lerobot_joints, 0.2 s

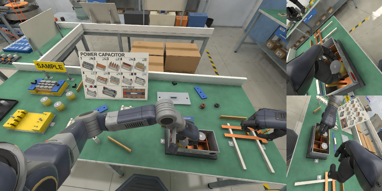R joints 94 61 -61 101 99 -105 -59, 332 -378 208, 0 0 -100, 41 91 0, 13, tips 17 27 106, 17 66 108, 6 44 74, -10 40 66, -22 40 59. L joints 3 49 -74 97 53 -70 -8, 317 -155 98, 1 0 -100, -1 100 0, 37, tips 14 -19 124, 23 -71 125, 6 -71 125, -10 -43 56, -22 -42 51. Torso joints 590. Base. Head 6 50. Camera 109 6 647, 64 7 -77, 11 -99 0
{"right_j1.pos": 94.4, "right_j2.pos": 60.7, "right_j3.pos": -61.0, "right_j4.pos": 101.1, "right_j5.pos": 99.3, "right_j6.pos": -105.3, "right_j7.pos": -59.4, "right_grip.pos": 13, "right_thumb_x.pos": 17.3, "right_thumb_y.pos": 27.4, "right_thumb_z.pos": 106.3, "right_index_x.pos": 17.3, "right_index_y.pos": 66.4, "right_index_z.pos": 107.7, "right_middle_x.pos": 6.4, "right_middle_y.pos": 43.5, "right_middle_z.pos": 74.0, "right_ring_x.pos": -9.7, "right_ring_y.pos": 40.2, "right_ring_z.pos": 66.0, "right_little_x.pos": -21.5, "right_little_y.pos": 39.5, "right_little_z.pos": 59.1, "left_j1.pos": 3.5, "left_j2.pos": 48.9, "left_j3.pos": -74.5, "left_j4.pos": 97.4, "left_j5.pos": 53.3, "left_j6.pos": -69.9, "left_j7.pos": -8.0, "left_grip.pos": 38, "left_thumb_x.pos": 14.5, "left_thumb_y.pos": -18.7, "left_thumb_z.pos": 124.2, "left_index_x.pos": 23.3, "left_index_y.pos": -70.6, "left_index_z.pos": 125.2, "left_middle_x.pos": 6.5, "left_middle_y.pos": -70.5, "left_middle_z.pos": 125.4, "left_ring_x.pos": -10.5, "left_ring_y.pos": -43.0, "left_ring_z.pos": 56.2, "left_little_x.pos": -21.8, "left_little_y.pos": -41.5, "left_little_z.pos": 51.0, "t1.pos": 589.8, "forward.pos": 0.0, "left.pos": 0.0, "turn_left.pos": 0.0, "pan.pos": 6.3, "tilt.pos": 50.1}

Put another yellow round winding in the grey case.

{"right_j1.pos": 94.4, "right_j2.pos": 60.7, "right_j3.pos": -61.0, "right_j4.pos": 101.1, "right_j5.pos": 99.3, "right_j6.pos": -105.3, "right_j7.pos": -59.4, "right_grip.pos": 13, "right_thumb_x.pos": 17.8, "right_thumb_y.pos": 27.1, "right_thumb_z.pos": 106.5, "right_index_x.pos": 17.8, "right_index_y.pos": 66.1, "right_index_z.pos": 107.5, "right_middle_x.pos": 6.4, "right_middle_y.pos": 43.7, "right_middle_z.pos": 73.8, "right_ring_x.pos": -9.8, "right_ring_y.pos": 40.2, "right_ring_z.pos": 65.3, "right_little_x.pos": -21.4, "right_little_y.pos": 39.5, "right_little_z.pos": 59.1, "left_j1.pos": 4.0, "left_j2.pos": 47.2, "left_j3.pos": -75.6, "left_j4.pos": 96.4, "left_j5.pos": 52.2, "left_j6.pos": -68.4, "left_j7.pos": -9.2, "left_grip.pos": 23, "left_thumb_x.pos": 15.1, "left_thumb_y.pos": -36.8, "left_thumb_z.pos": 120.2, "left_index_x.pos": 22.5, "left_index_y.pos": -62.1, "left_index_z.pos": 123.3, "left_middle_x.pos": 6.3, "left_middle_y.pos": -61.9, "left_middle_z.pos": 122.5, "left_ring_x.pos": -10.7, "left_ring_y.pos": -43.3, "left_ring_z.pos": 56.0, "left_little_x.pos": -21.2, "left_little_y.pos": -41.1, "left_little_z.pos": 51.4, "t1.pos": 589.8, "forward.pos": 0.1, "left.pos": 0.0, "turn_left.pos": 0.0, "pan.pos": 6.3, "tilt.pos": 50.1}
